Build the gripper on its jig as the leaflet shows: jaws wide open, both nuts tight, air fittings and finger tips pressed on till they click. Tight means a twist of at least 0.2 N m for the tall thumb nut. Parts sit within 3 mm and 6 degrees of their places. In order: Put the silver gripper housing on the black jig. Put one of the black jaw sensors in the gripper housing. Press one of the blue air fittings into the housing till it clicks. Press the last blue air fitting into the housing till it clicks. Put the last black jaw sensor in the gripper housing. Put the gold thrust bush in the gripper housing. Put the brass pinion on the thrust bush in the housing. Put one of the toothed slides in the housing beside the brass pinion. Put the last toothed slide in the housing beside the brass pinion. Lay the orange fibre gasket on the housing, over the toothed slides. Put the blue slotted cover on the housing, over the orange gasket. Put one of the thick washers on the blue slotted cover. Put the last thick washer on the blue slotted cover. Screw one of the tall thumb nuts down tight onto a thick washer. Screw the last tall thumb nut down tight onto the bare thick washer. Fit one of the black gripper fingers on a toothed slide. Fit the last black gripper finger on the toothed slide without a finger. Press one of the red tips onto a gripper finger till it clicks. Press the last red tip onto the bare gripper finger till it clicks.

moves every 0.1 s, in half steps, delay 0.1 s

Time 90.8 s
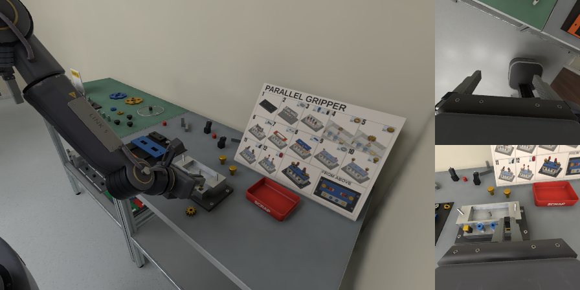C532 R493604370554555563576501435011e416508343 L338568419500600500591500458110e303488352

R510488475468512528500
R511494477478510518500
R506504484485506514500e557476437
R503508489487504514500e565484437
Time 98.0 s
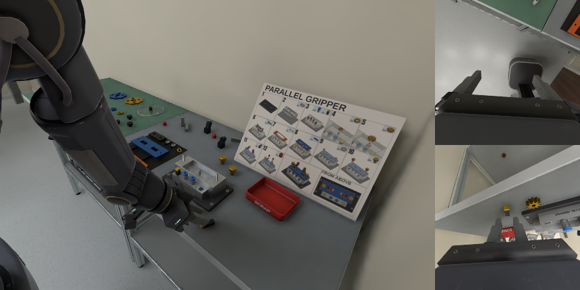C532 R496613345561574528458500591024e461499296 L338568419500600500591500458110e303488352

R502518500500498500500
R502536500500496500500
R502538500
R502524500
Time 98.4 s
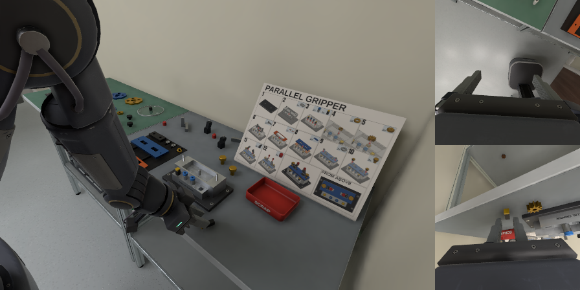C532 R496617345560574529457500590024e464501298 L338568419500600500591500458110e303488352

R500512498
hold
hold
R498498499502500500476
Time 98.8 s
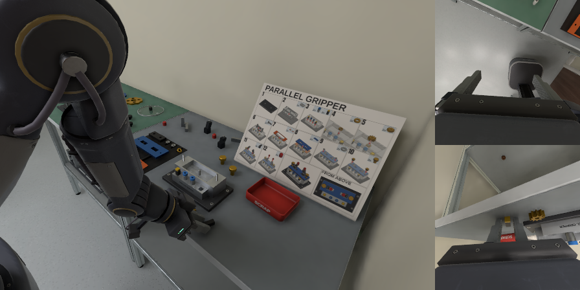C532 R496621345560574529456500590024e467504300 L338568419500600500591500458110e303488352

hold
R500498498500500500500
hold
hold
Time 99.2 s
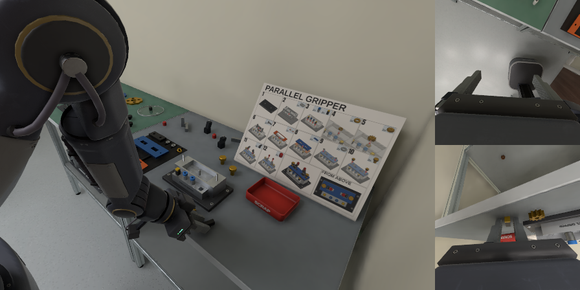C532 R496621345560574530456500590021e467504299 L338568419500600500591500458110e303488352

hold
hold
hold
R499492496494518510500
R498482492490536517500
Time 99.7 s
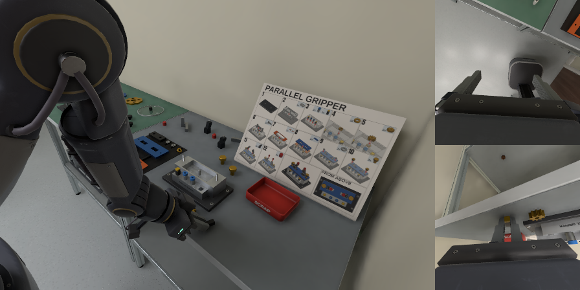C532 R496621345560575528458500591011e467504299 L338568419500600500591500458110e303488352

R497478495489544521500
R493482496490546525500
R492486500493548529500e501500496
R490488500495552530500e525514484
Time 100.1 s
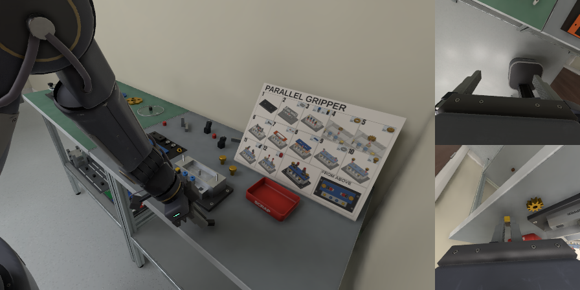C532 R496617344552585504488503599011e460499302 L338568419500600500591500458110e303488352

R488488501497560538500e530518487
R483486506500568543500e525520494
R481484513507572544500e526520496
R480484517513574544500
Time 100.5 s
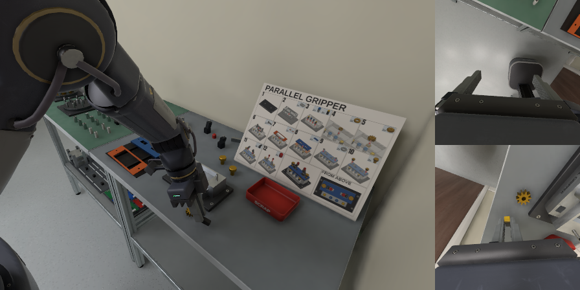C532 R493614346524596486531506595011e465502300 L338568419500600500591500458110e303488352

R481484523518574541500
R483484525522574538500
R484482529529574534500
R487482532534574531500
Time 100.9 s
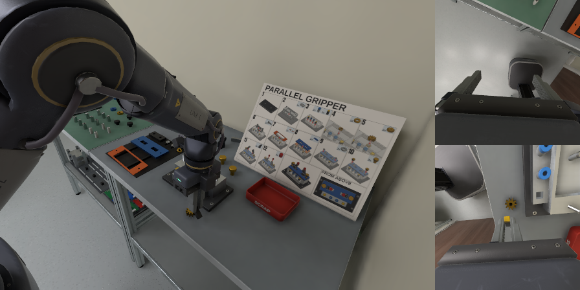C532 R490611351490599496574510567011e469505297 L338568419500600500591500458110e303488352

R490480533537574526500
R494480534540572521500
R498480533543572514500
R500480533543574508500
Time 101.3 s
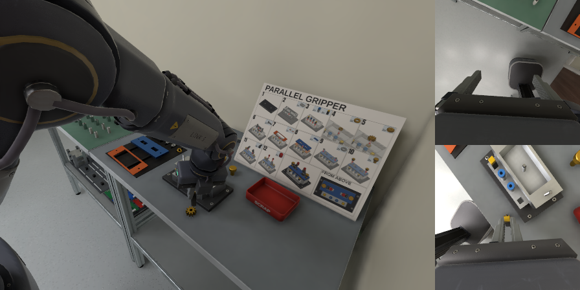C532 R488607359480593532596513523011e469504288 L338568419500600500591500458110e303488352

R504478534544574502500
R506480534545572497500
R507488529541570492500
R510494522538568487500e541544459
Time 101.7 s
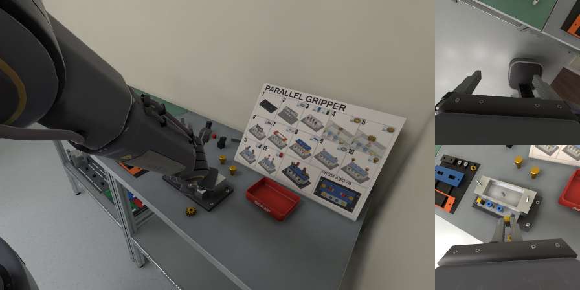C532 R490603366505577564596514475011e467502278 L338568419500600500591500458110e303488352

R510504516535566481500e558562484
R511512512532560480500e561568522
R503510505521538485500e542546535
hold
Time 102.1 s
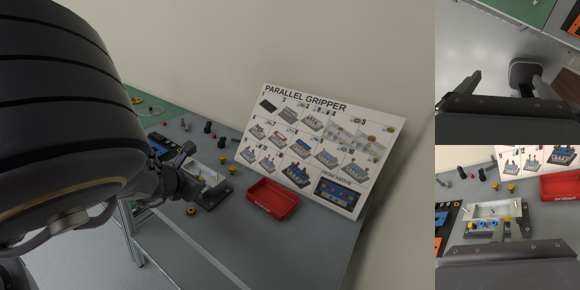C532 R492605369544558569578514439011e477512275 L338568419500600500591500458110e303488352

hold
R498498499500500500500
hold
hold
R500502498498498500500
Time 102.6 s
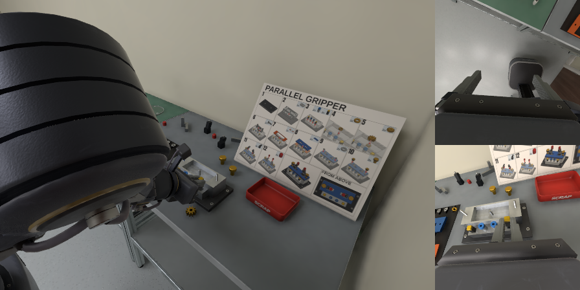C532 R492605369547556568576514436011e479515278 L338568419500600500591500458110e303488352

R497506497499496502500
R497506497
R498504499
R497502497
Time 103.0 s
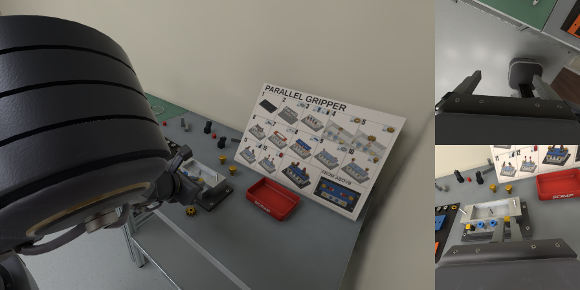C532 R492606369546557569577514437011e479515277 L338568419500600500591500458110e303488352

R499500494
R499500494496500499500
R500502498489500498500
R498502500484500500500
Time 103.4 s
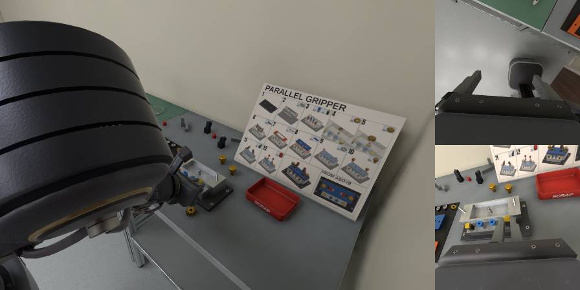C532 R492606369546557568577514437011e479515277 L338568419500600500591500458110e303488352

R497502503477500499500
R497504503477500497500
R497506503481500498500
R498508500490500500500
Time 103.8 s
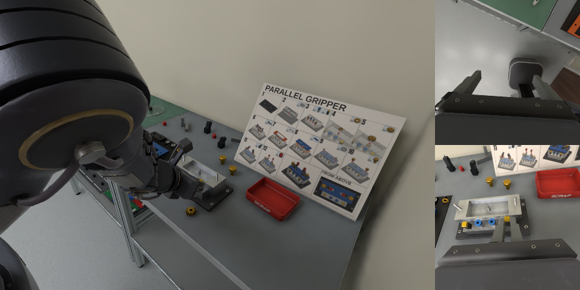C532 R492607370547566559577503436011e474509285 L338568419500600500591500458110e303488352

R498508499
R498510499
R498510499
hold
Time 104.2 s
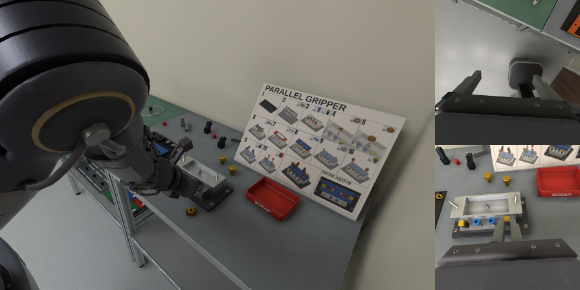C532 R492609370547568556577501436011e474509287 L338568419500600500591500458110e303488352

hold
R498500499500500500510
R498500499500500500507
hold
hold
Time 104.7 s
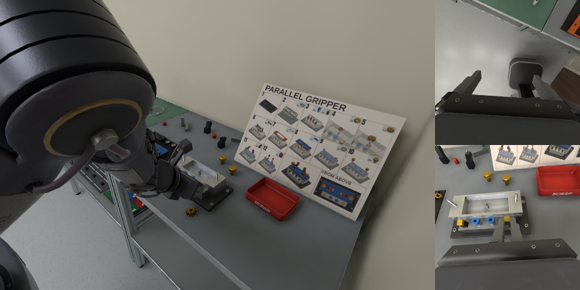C532 R492610370547568556577500436015e475510288 L338568419500600500591500458110e303488352

R500496498498500500500
R501468498495506503500
R501434498490514509500
R496430507487522514500
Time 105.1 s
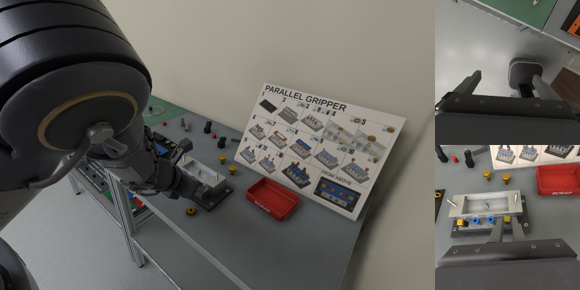C532 R492609370547570554576500435018e472507288 L338568419500600500591500458110e303488352

R489452521486526518500
R487474530484528520500e494498532
R487480530482530521500e516516531
R482486537482536527505
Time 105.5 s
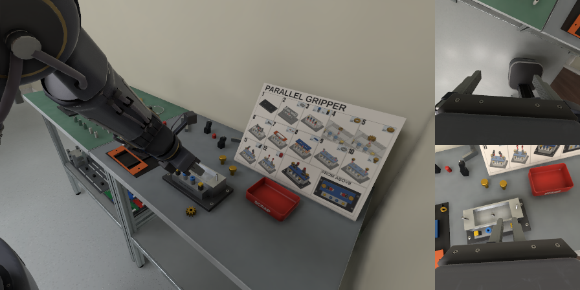C532 R491597374546580538563501422018e462499292 L338568419500600500591500458110e303488352

R472492560478548538500
R462504579479556548500
R455512587482558554500
R458514589489560554500
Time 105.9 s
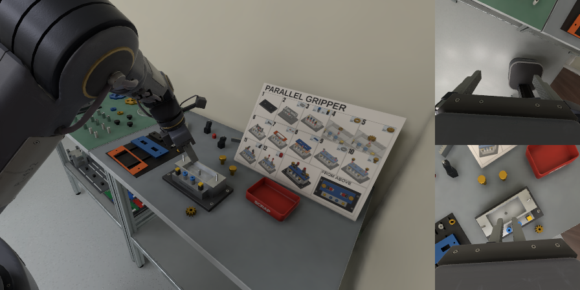C532 R485596386531594512534501406018e468508308 L338568419500600500591500458110e303488352

R457514593493562557500
R459514594501560555500
R460512598509560553500
R461516600515560554500e505594554
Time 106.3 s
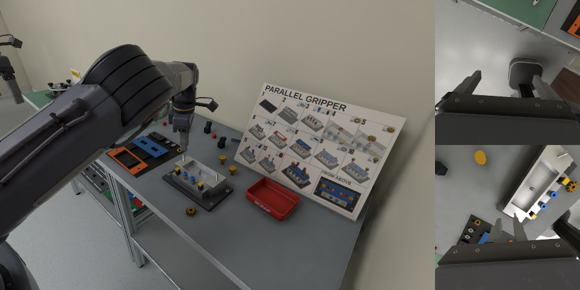C532 R476599406492600501490500401023e470527329 L338568419500600500591500458110e302488352

R464528597521560552500e518602533
R475544582524558546500e532596505
R485558557524552537500e544584479
R493546531520536524500e540556470
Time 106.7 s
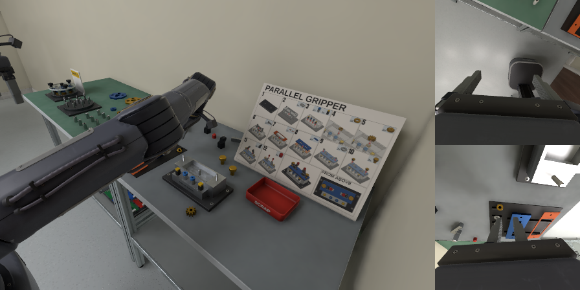C532 R468606426460589523449499414023e474548336 L338568419500600500591500458110e302488352

R499524513513518511500e522530482
hold
hold
hold
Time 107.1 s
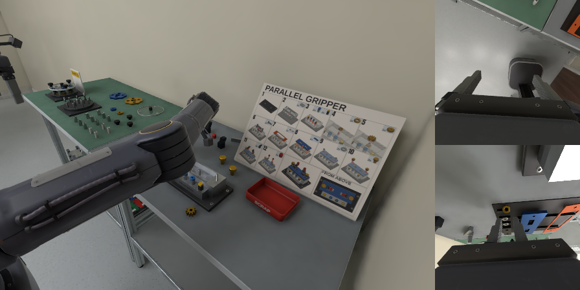C532 R467612431455581537436500424023e479555332 L338568419500600500591500458110e302488352

hold
hold
R501498496
hold
hold
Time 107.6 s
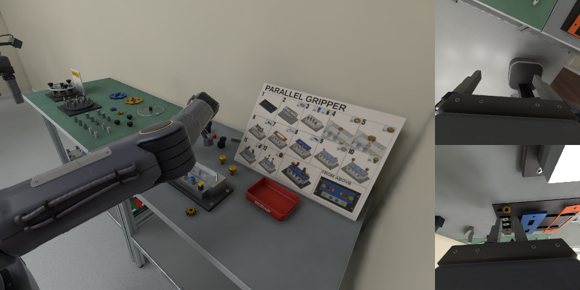C532 R468612431456581538436500424023e479555332 L338568419500600500591500458110e302488352

hold
R498518500502500501500
R496536501
R498538500502500501500
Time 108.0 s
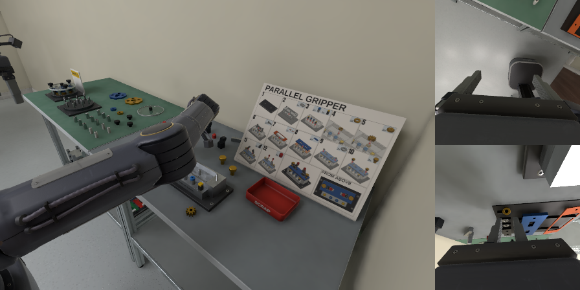C532 R468615431455581538436501423023e479555332 L338568419500600500591500458110e302488352

R500524498
R500512498
hold
hold
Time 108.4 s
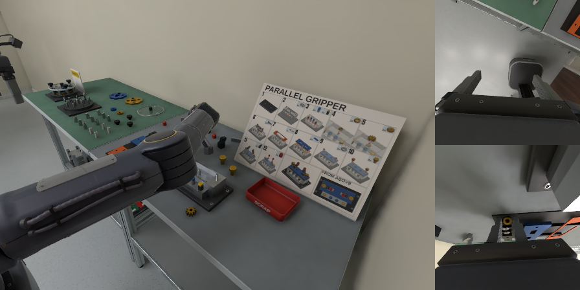C532 R468620431455580539436501424023e480559332 L338568419500600500591500458110e302488352

R500498498500500500477
hold
hold
hold
hold
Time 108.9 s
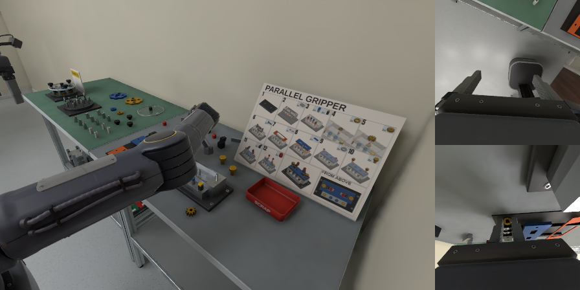C532 R468620431455580539436501424017e479559332 L338568419500600500591500458110e302488352

hold
hold
R498498499
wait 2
R500474500500518498500
R502450501497538497500
R510444498495562495500
R513460495491576496500
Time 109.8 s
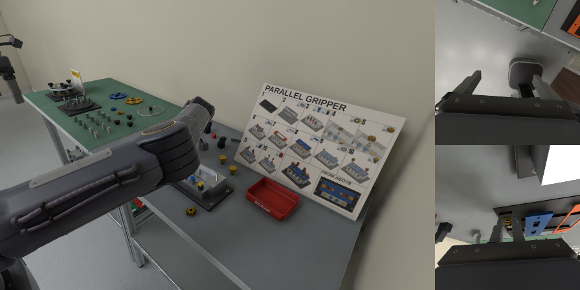C532 R468613431464582545423501437017e481553329 L338568419500600500591500458110e302488352

R516468490491586496500e465386490
R517470486489588498500e440382508
R518472479489588498500e426394518
R521474474490590500500e418412526
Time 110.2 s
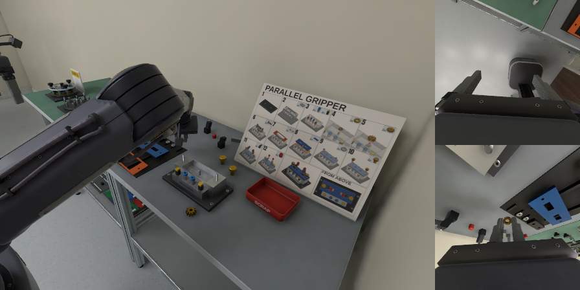C532 R472607429497586551400500493017e475531326 L338568419500600500591500458110e302488352

R521478470490590502500
R521480468489590505500
R518482465489590505500
R518486463489590507500
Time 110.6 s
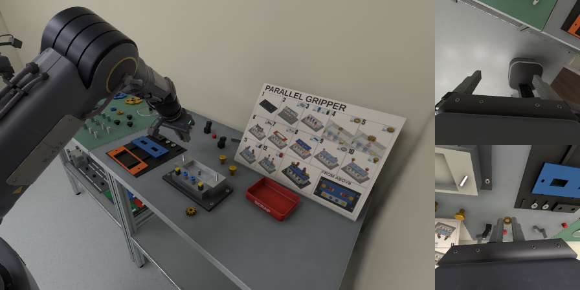C532 R476603423524590537416500555017e459515331 L338568419500600500591500458110e303488352

R515488461492588508500
R515492459494590510500
R515492459494588510500
R513494460497588511500
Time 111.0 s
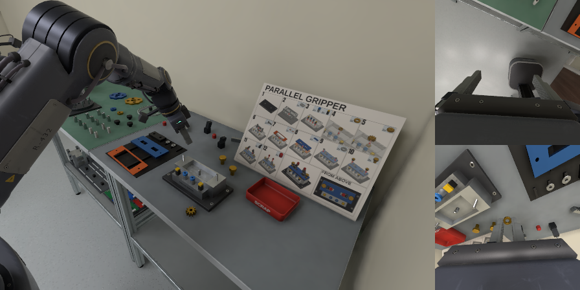C532 R480601415535593513466500594017e450513336 L338568419500600500591500458110e303488352

R509494461498588511500
R509494461500588510500
R509494461503588512500e517522510
R509496463505586511500e533524500
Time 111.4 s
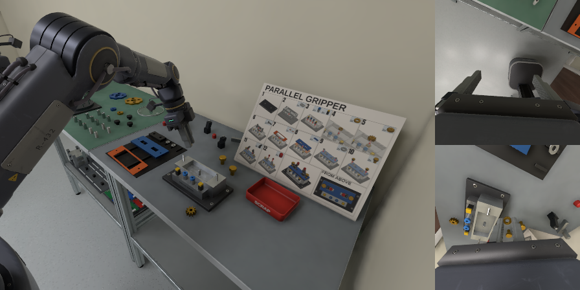C532 R482599408529595491530500595017e448517340 L338568419500600500591500458110e302488352

R507496463504588509500e541526492
R508496465506586509500e544522485
R508496467508588506500e538514480
R508496467510588506500
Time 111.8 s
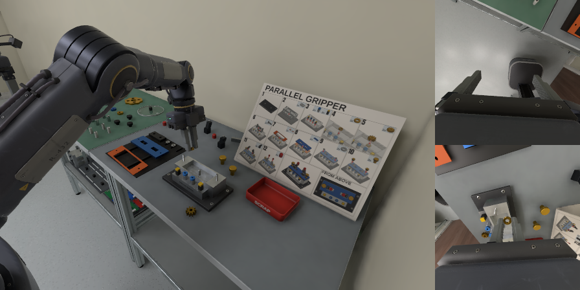C532 R484599400513598482581500558017e456521338 L338568419500600500591500458110e302488352

R507496469511586503500
R509496469511586502500
R510498473511580502500
R509500477508568500500e492478485
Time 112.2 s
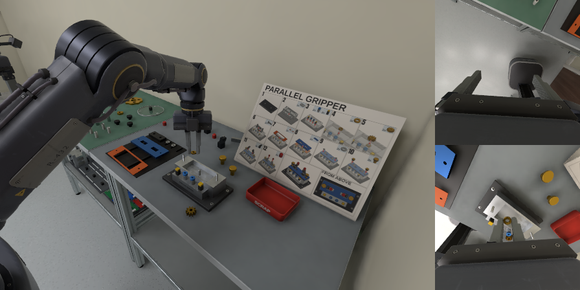C532 R486598394500599485600500499017e460519332 L338568419500600500591500458110e302488352

R508502482506552501500e474476502
R504498491504528499500e477486508
Re493498504
hold
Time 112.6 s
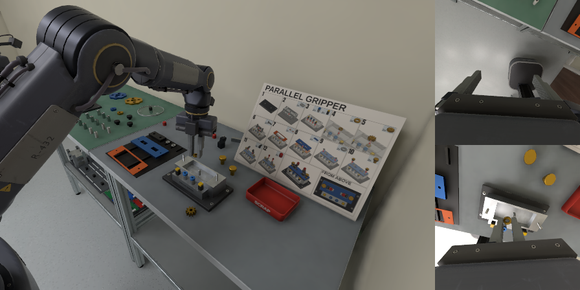C532 R487599392496599490595500468017e457514331 L338568419500600500591500458110e302488352

hold
R505506486506490499500
R511516477512482497500
R514520474514480497500
R511522479512480497500
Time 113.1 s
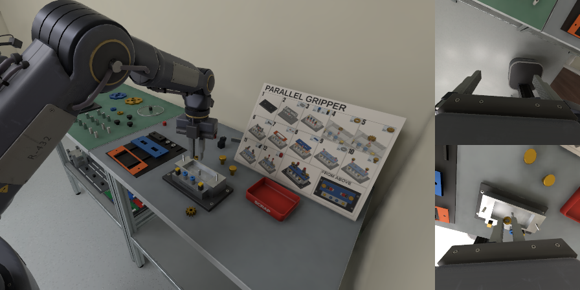C532 R488601389498600494597501475017e458512327 L338568419500600500591500458110e302488352

R509522485508486498500
R504520491504494499500
R501516496502498500500e513508495
R500510498e515508494
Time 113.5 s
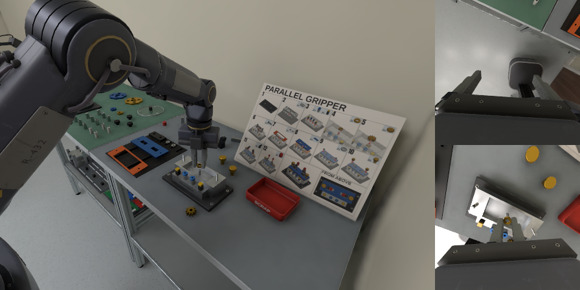C532 R490605386499600499599500485017e460511323 L338568419500600500591500458110e303488352

R500504498
hold
hold
hold
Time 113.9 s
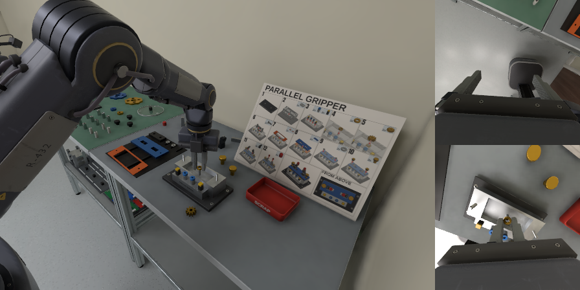C532 R490607386500600500599500485017e462512323 L338568419500600500591500458110e303488352

hold
R500502498
R500506498
R500508498
R500508498
R498508499
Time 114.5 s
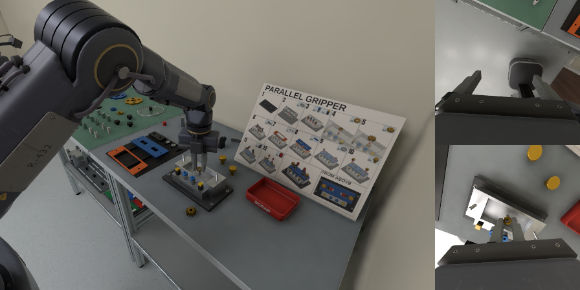C532 R490608386500600500599500485017e462512323 L338568419500600500591500458110e303488352

R498510499
R500510498
R500508498
R500508498
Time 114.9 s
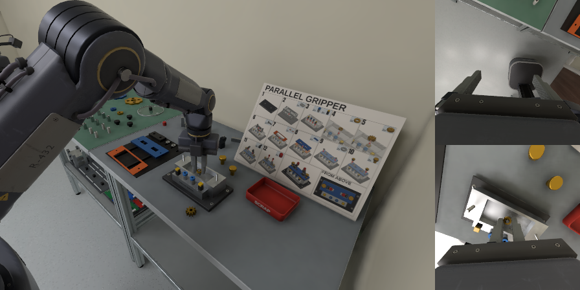C532 R490611386500600500599500485017e463513324 L338568419500600500591500458110e303488352

R500510498
R500510498
R498508499
R498504499
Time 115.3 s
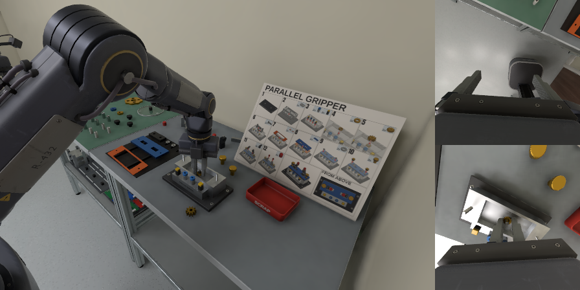C532 R490613386499600500599500485017e463514324 L338568419500600500591500458110e303488352

hold
hold
R500502498502500500510
R500502498502500500506
R500500498500500500500
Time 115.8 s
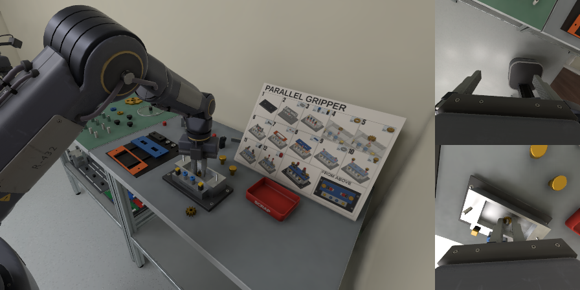C532 R490613386500600500599500485017e463514324 L338568419500600500591500458110e303488352

hold
hold
hold
hold
hold
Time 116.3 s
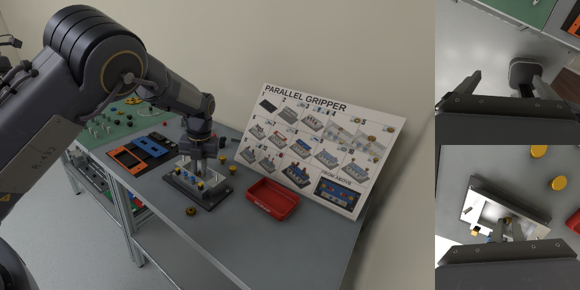C532 R490613386500600500599500485017e463514324 L338568419500600500591500458110e303488352

hold
hold
R498486499
R498466499
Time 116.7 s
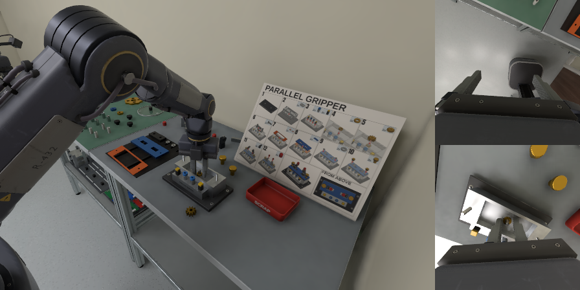C532 R490613386500600500599500485023e463514324 L338568419500600500591500458110e303488352

R498446499
R500432498
R495424487500500500507
R484426469
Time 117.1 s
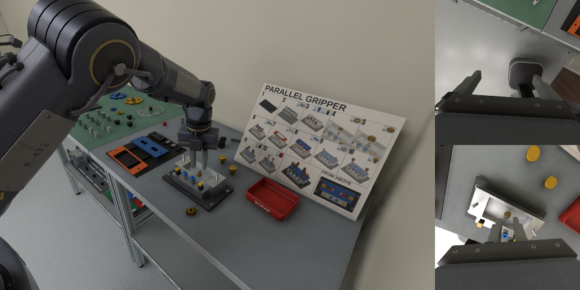C532 R490604386500600500599500485023e462510321 L338568419500600500591500458110e303488352

R476436450500500500513
R472452435
R471470433500500500518
R474486443
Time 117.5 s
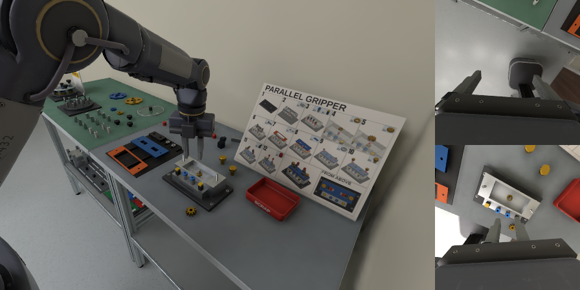C532 R486590377500600501599500485035e457500310 L338568419500600500591500458110e303488352

R480494462
R489498482
R497498495
hold
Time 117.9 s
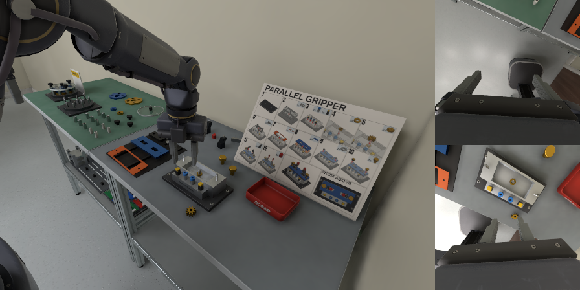C532 R482588369500600501599500485041e454496303 L338568419500600500591500458110e303488352

hold
hold
R499500496500498498500
R501500496497494497500
R504502493495490495500
